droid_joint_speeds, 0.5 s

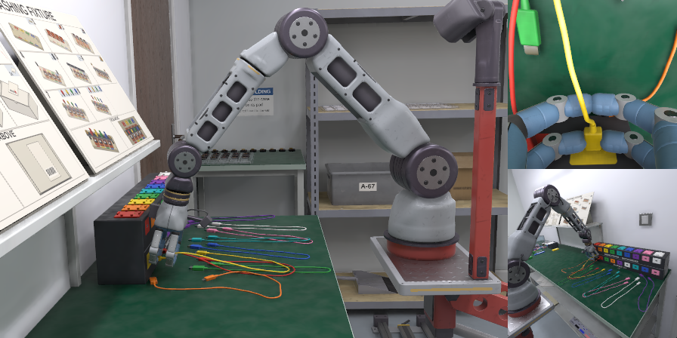R joints -7 37 104 -4 25 -78, 896 70 34, 24 0 -97, 2 100 1, 0, tips 19 -5 131, 18 5 132, -18 14 130, -18 -13 130. Torso joints 403. Base. Camera 657 1373 476, 2 -99 -17, -100 -1 -2

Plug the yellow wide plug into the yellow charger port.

[0.00, 0.00, -0.01, 0.00, 0.01, 0.00, 1.00, 0.000, -0.019, 0.012, 0.000, 0.024, 0.018, 0.000, 0.024, 0.014, 0.000, -0.024, 0.014, 0.000, 0.000, 0.000, 0.000]
